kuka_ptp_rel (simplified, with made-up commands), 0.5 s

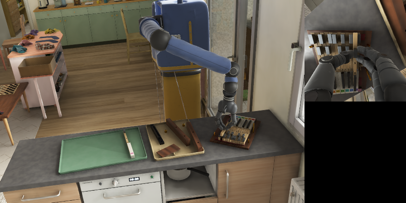R joints 98 -3 -116 83 -70 10 -61, 739 169 87, -1 -10 -100, -55 -83 9, 4, tips 0 -13 176, 15 13 177, -15 13 178. Torso joints 857. Base. Camera 2379 -223 1131, -89 -1 -45, 3 100 -8

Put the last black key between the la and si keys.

PTP_REL {A1 -0.02, A2 -1.30, A3 -0.71, A4 -0.22, A5 -0.86, A6 -1.23, A7 1.42}
GRIP(0.0)
